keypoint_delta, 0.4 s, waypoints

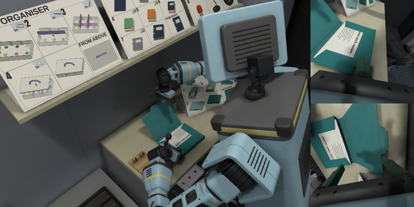R 10 930 1097, 6 100 -6, -69 9 72, 110. L 60 1025 850, 52 60 61, 76 0 -65, 0. Base. Camera 1063, -4 63 77, 100 6 0

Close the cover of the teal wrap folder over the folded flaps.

R544481453461508542524492474 L501505500502503494496503500 B500500500
